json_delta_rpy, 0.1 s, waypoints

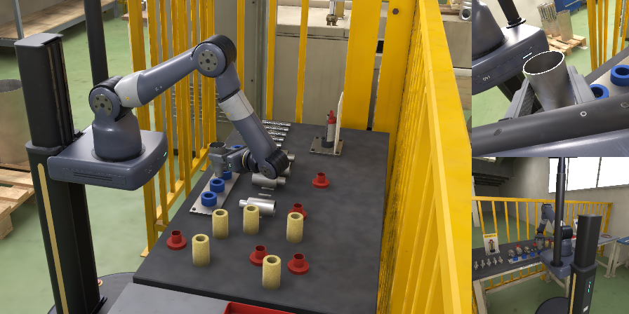R 366 61 139, -86 48 -20, 49 87 0, 48. Base. Camera 813 -1412 908, -23 86 -45, 97 26 0

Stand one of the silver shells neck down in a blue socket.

{"arm": {"position": {"x": -5.0, "y": -0.3, "z": -12.5}, "rotation": {"roll": 1.4, "pitch": 3.2, "yaw": -1.3}, "grip": 0.35}, "base": {"forward": 0.2, "left": -0.2, "turn_left": 0.0}}
